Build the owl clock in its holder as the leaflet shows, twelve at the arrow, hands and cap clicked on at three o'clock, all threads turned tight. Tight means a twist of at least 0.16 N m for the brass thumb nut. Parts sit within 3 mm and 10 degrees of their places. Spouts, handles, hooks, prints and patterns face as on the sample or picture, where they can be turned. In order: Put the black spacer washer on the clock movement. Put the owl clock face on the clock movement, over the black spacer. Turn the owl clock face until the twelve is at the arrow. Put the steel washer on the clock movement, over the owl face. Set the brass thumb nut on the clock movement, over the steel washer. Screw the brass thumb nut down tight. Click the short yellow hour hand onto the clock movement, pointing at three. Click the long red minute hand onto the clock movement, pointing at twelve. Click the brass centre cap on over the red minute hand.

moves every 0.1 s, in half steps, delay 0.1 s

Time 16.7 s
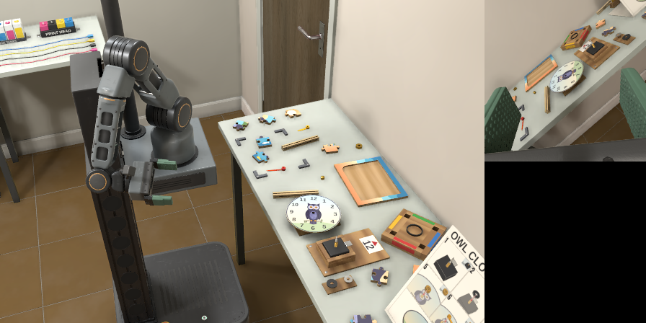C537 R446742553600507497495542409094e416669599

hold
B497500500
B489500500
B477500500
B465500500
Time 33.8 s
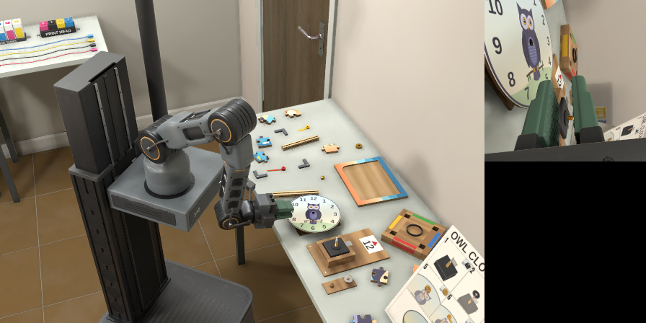C537 R524789578595510530510401502016e488700555

R485504510505494479500
R495502503502498492500
hold
hold
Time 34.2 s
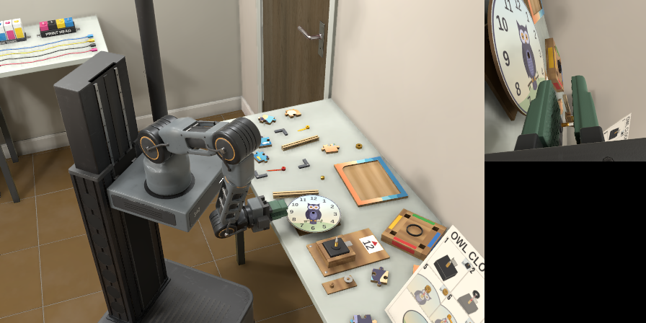C537 R523789579595500533500400500016e489706552

R500520500
R498538501
R497552499
R498554501
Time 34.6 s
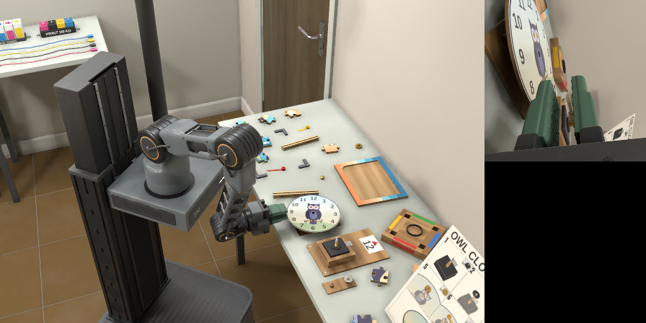C537 R522796579595500533500400500016e491713550

R509544504503500501500
R520530508
R528516510500500500500
R528506510
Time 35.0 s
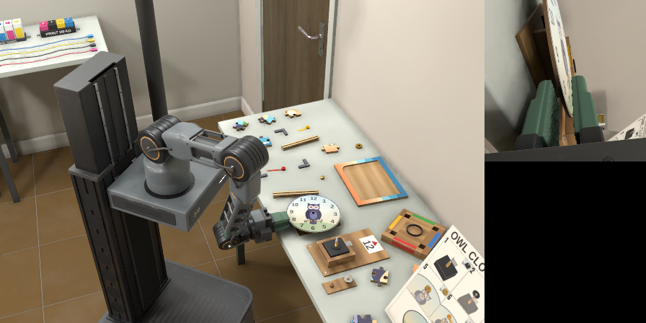C537 R525803580594500533500400499016e494720551

R519500506
hold
hold
R500500500500500500484
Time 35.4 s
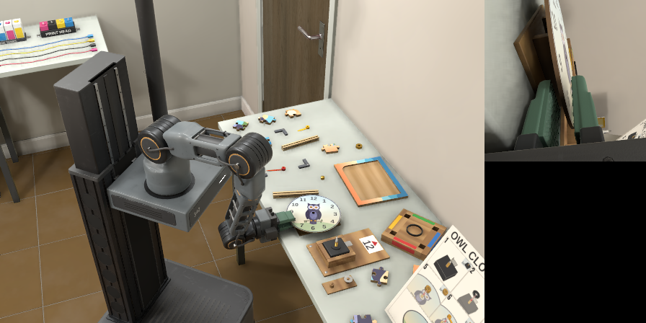C537 R528803581595500533500400499016e497720554

hold
hold
hold
hold
hold
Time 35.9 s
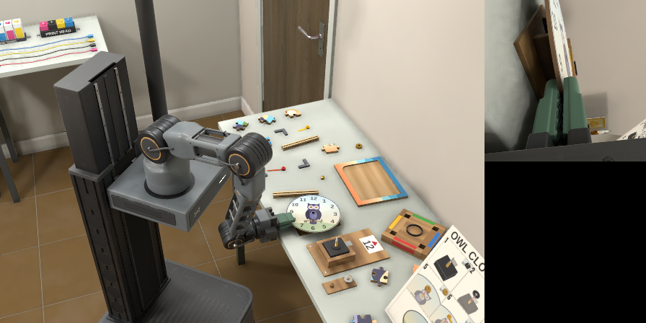C537 R528803582595500533500400500003e497720554

hold
hold
R500478500
R500454500
R501436497
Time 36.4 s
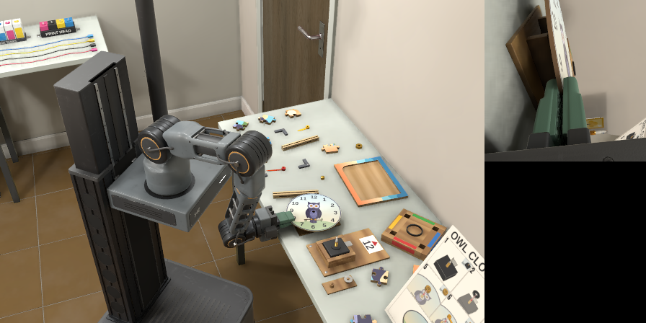C537 R528800581595500533501400500003e496719555

R502432492
R510438472
R518450448
R525472428
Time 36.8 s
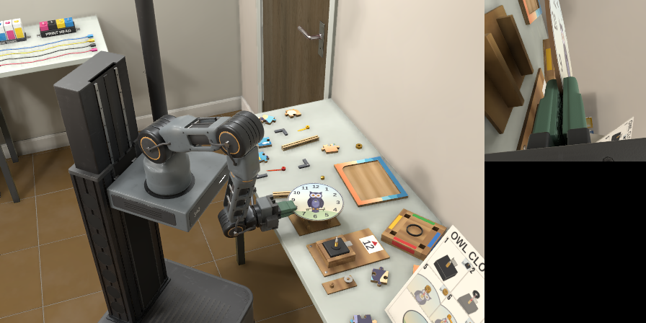C537 R529787578594501533501400500003e491704556

R528490417
R530500412
R530500412
R528502413
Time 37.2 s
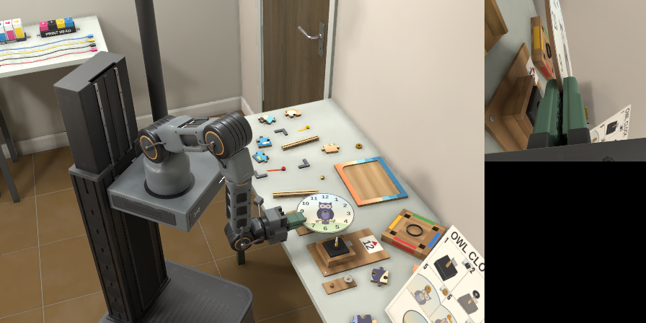C537 R536785558594500533500400499003e482701548

R527502418
R521502432
R517500450
R509500475
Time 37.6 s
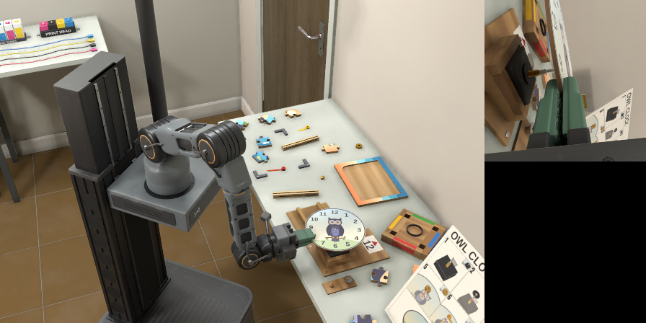C537 R540786544594500533500400499003e480703544

hold
R500500500
hold
R500502500
R500512500
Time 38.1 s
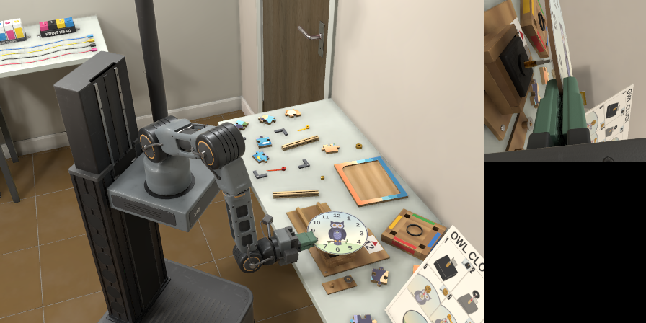C537 R541786542595500533500400499003e479704543

R500524500
R500532500
R500534500
R500534500
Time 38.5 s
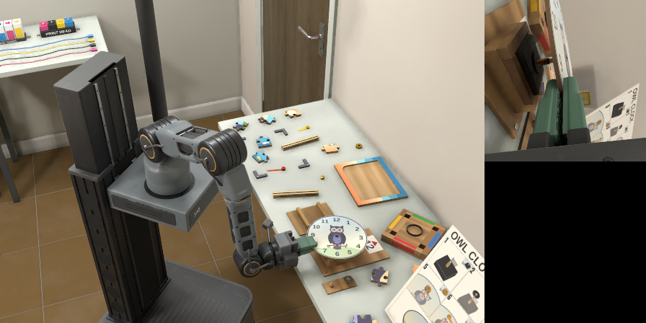C537 R541791542594500533500400499003e480708542

R500530500
R500528500
R500522500
R500512500
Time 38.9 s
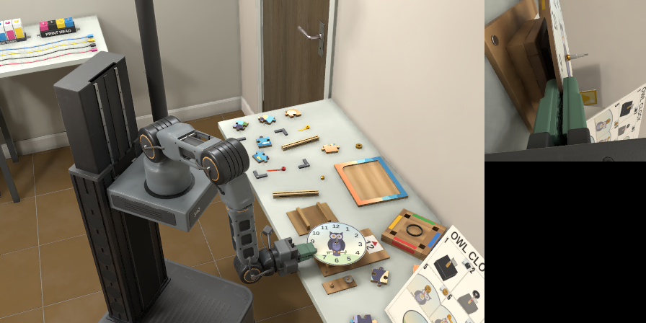C537 R541798542594500533500400499003e482715540

R500504500
hold
hold
R500498500500500500514
hold
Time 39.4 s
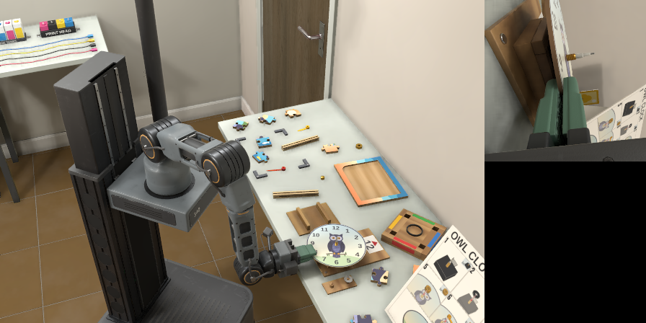C537 R541798542595500533501400500003e482715540

hold
hold
hold
hold
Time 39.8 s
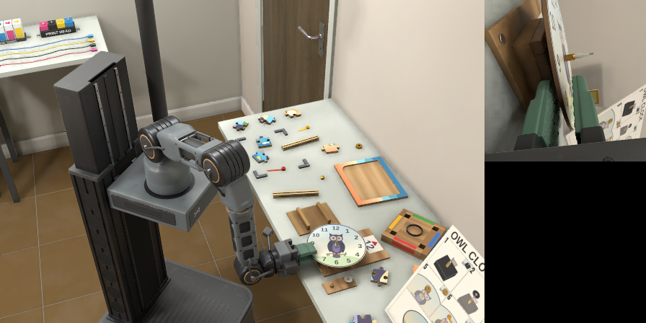C537 R541798542595500533500400499017e482715540

R497500499
R486500496
R475500491
R469500489
R471498488
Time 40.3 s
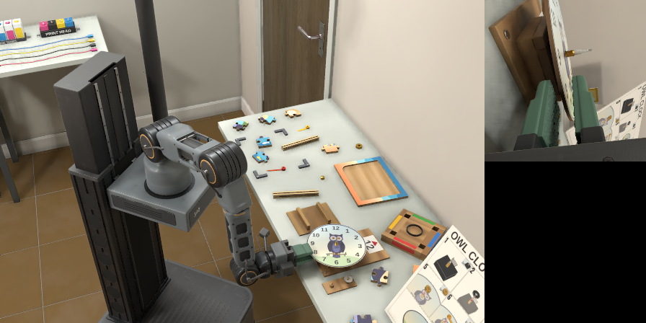C537 R538798541595500533500400499017e480715539

R481480494
R495456498498500501500
R504428500489504506500
R510416502478508509524
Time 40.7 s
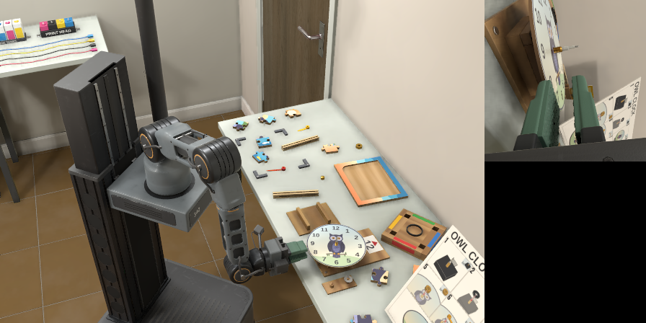C537 R535792540595501532501400501017e477710538

R515432503462512518500
R520462503448514525500
R523486501439512530500
R522498502437508531500
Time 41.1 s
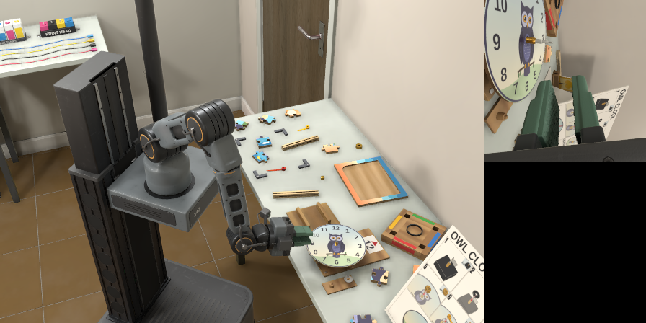C537 R538780540595523520517406530021e473690549

R522504502438502533500
R522506502439500535500
R522506504441498538500
R522506504443494542500
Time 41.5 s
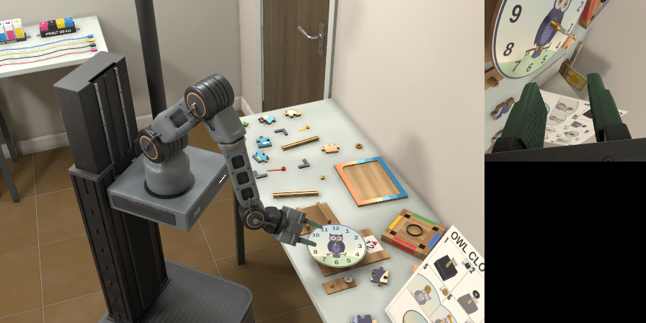C537 R543781541586551502537435566041e473679561

R522506504446490544500
R522506504452488546500
R519504506462488540500
R514504504475490534500
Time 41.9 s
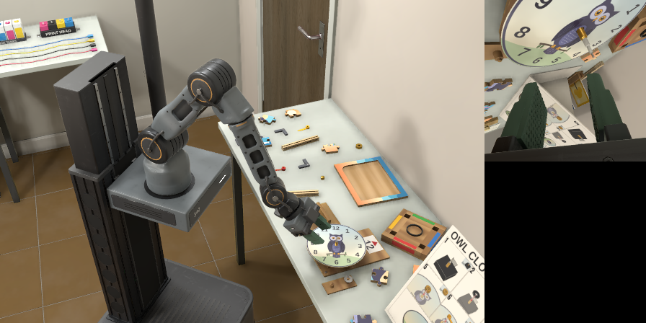C537 R547782542567573485545477586041e474675572

R510504502481492528500
R512504501481492528500
R515506508484488538500
R519508510488482549500
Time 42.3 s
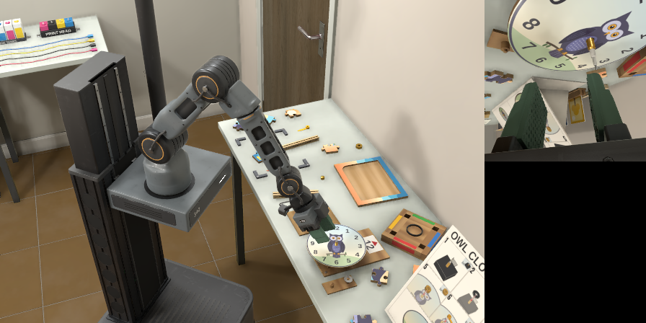C537 R550783542547585477540503592041e478675577

R522508511495476555500
R521510514504474554500
R519508515515474549500
R516508514520476542500
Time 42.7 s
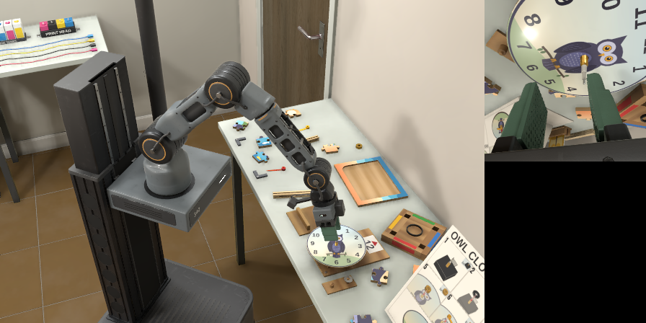C537 R554785545519596482522513597041e484680577

R514506513521478532500
R511504512521482523500
R506502508515490512500
hold
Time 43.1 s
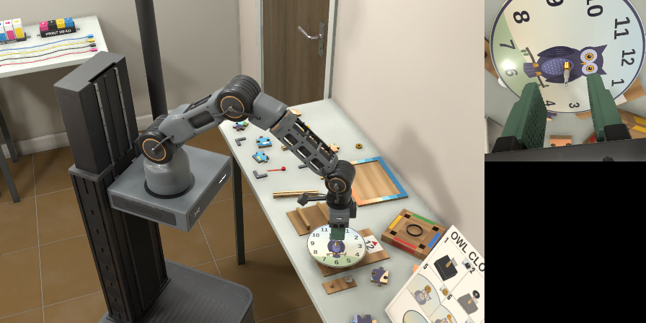C537 R558786548500600499506501600041e491689574

hold
hold
R499520498498500501500
R499540498
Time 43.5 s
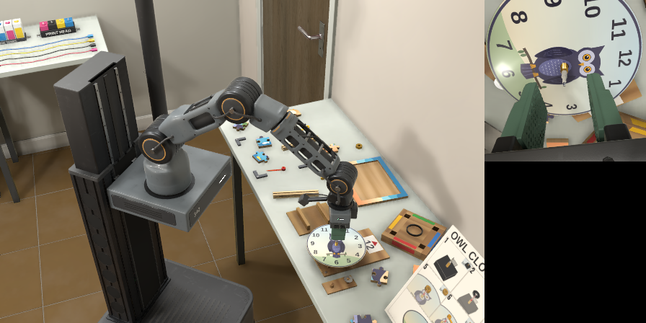C537 R557786548500600500506500600041e492690574

R500552500
R500550500
R498538501
R500524500500504500500
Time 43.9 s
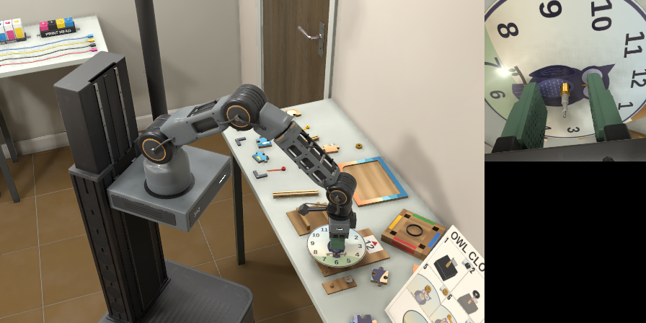C537 R557796548499600500506500600041e495695573

R500510500500526500500
R500504500502548499500
R500502500502562499500
R500502500500564500500
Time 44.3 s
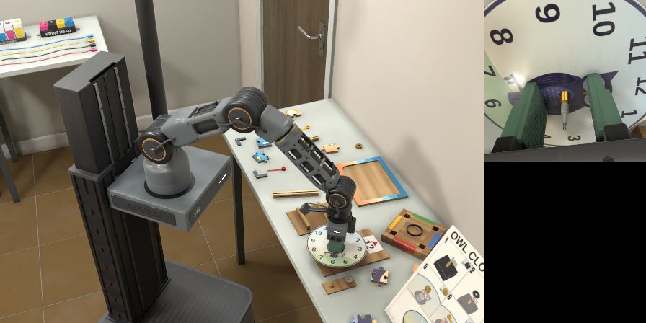C537 R557798548499600500528500596041e496696572

R498502501500564500500
R498502501500564500500
R500502500500564500500
R500502500502564499500
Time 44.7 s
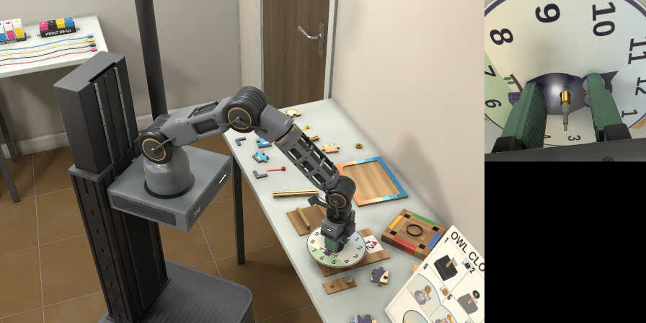C537 R557798548499600500568500573041e495696572

R500502500502564499500
R500504500500560500500
R500504500500538500500
R498504501500516500500
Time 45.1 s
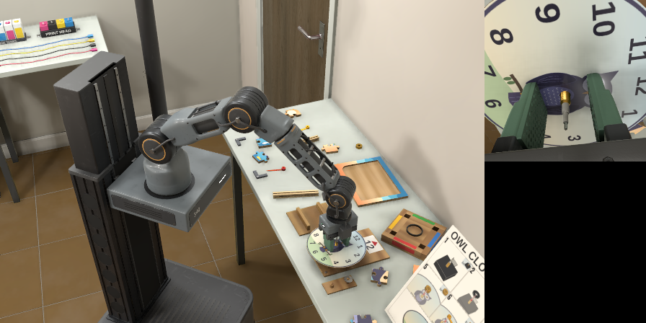C537 R557798548500600500593500537041e495696572

hold
hold
R500484500
R500462500
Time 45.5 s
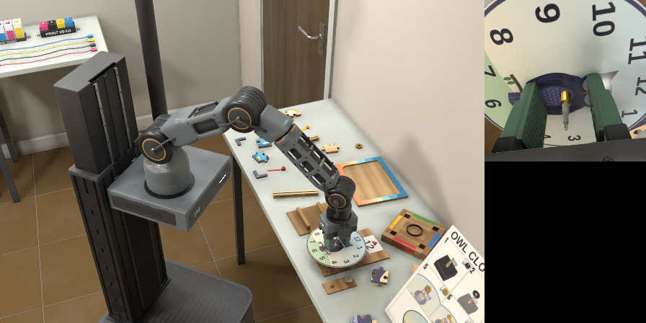C537 R557797548500600500594500535041e495695572

R502434495
R501424486501502502500
R510434459501506502500
R518458432501510502500
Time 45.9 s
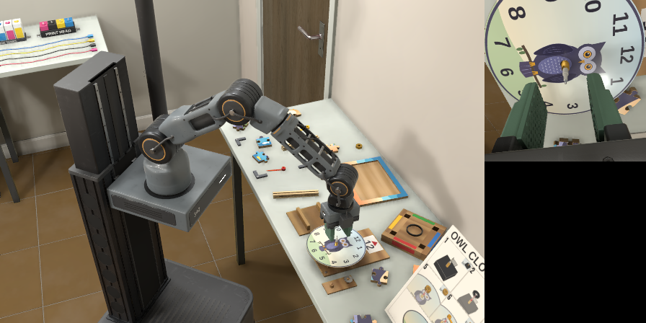C537 R558785545499600500594501534041e492691573

R524484413501512502500
R526504407501512502500
R523526415498510501500
R520542431497508499500
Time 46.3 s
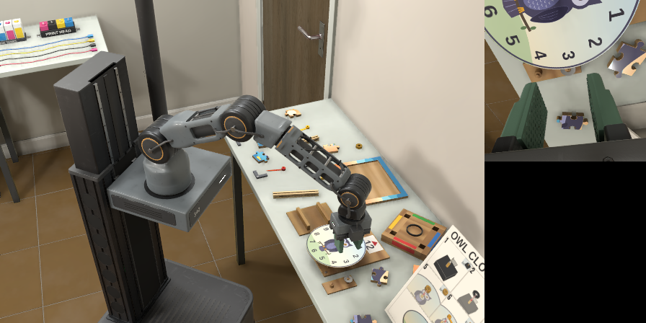C537 R563782528498600501597501526041e494698565

R512546459
R505540484499502498500
R503524496
hold
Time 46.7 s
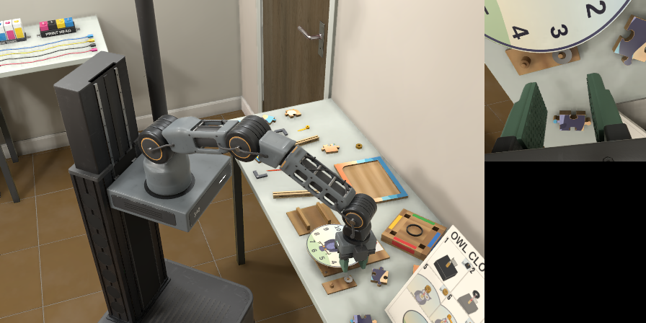C537 R565791520499600500597501523041e497711560

hold
hold
R497518504
R494538506
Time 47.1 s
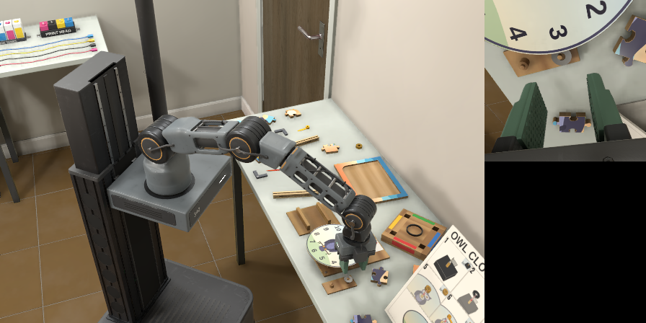C537 R565792520499600500597501523041e497711560

R494552506
R496552502
R498550501
R500540500
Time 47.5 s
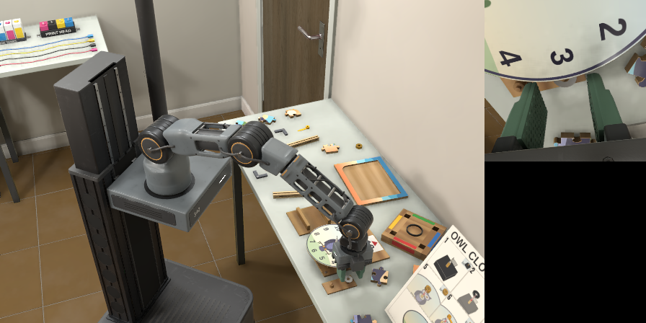C537 R564802521499600500597501523041e498715559

R500524500
hold
hold
R500500500500500500479
hold
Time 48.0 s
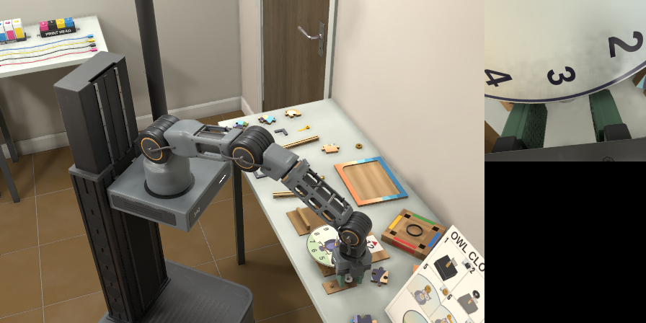C537 R564806521499600500597501523041e499718559

hold
hold
hold
hold
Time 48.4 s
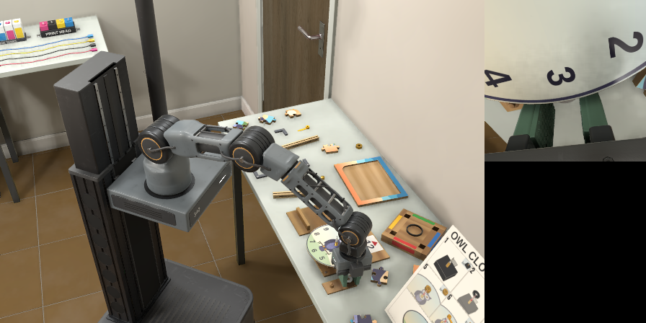C537 R564806521499600500597501523023e499718559

hold
hold
R498478501
R499454503
R498428510
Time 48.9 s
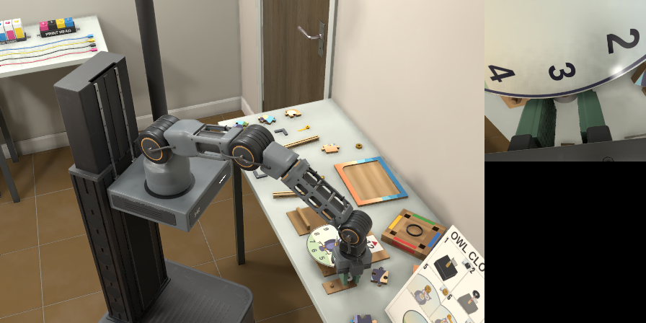C537 R564804521499600500597501523023e499717559

R494418523
R488424549501500502500
R482442573
R479472588
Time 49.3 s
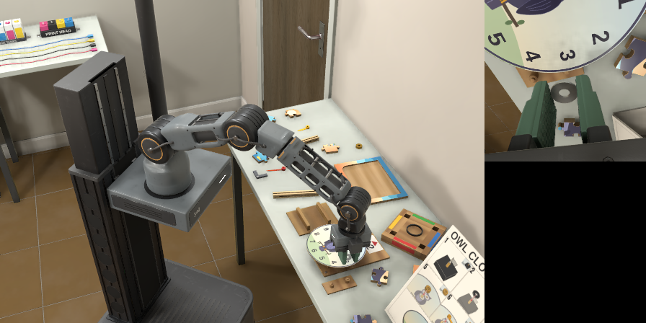C537 R561787530499600500597501523023e494700565

R479492588
R481504571500500500500
R488502549
R493502526
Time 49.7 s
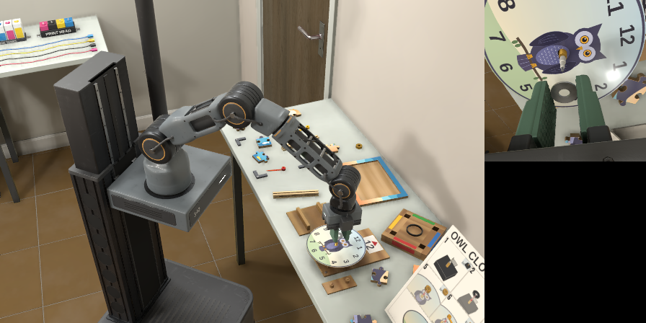C537 R558786545499600500597501523023e492692572

hold
hold
hold
hold
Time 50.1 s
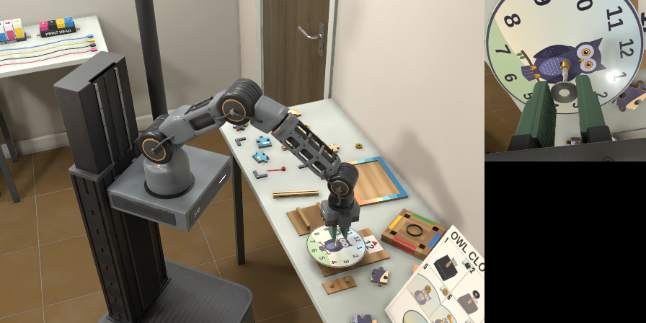C537 R558786547499600500597501523023e492690573

R502516499
R502532499
R500542500
R500540500
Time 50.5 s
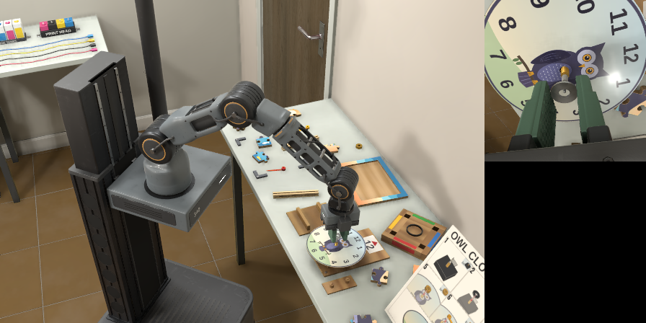C537 R558791547498600500597501523023e493692573

R500536500
R502530499
R500518500
hold
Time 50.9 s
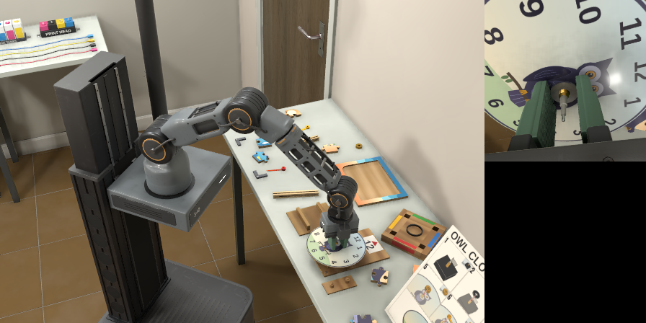C537 R558798547499600500597501523023e495696572

hold
hold
R500500500500500500517
hold
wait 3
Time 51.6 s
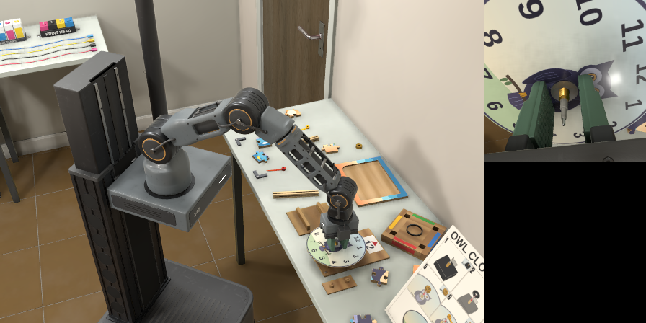C537 R558798547499600500597501523031e496697572

hold
R500490500
R500470500
R497444499498498496500
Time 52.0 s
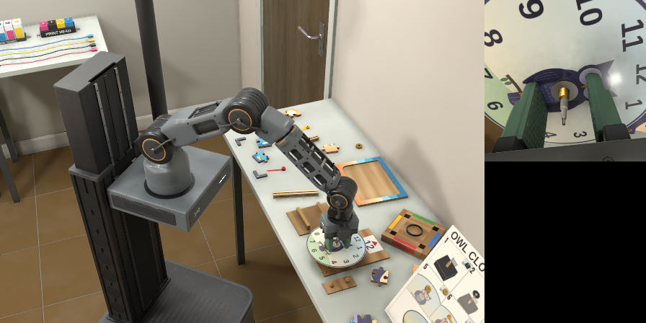C537 R558797547499600500597501523040e495696572

R494422497498492492500
R487426493495486487500
R484450491491480482500
R483474489487478480500
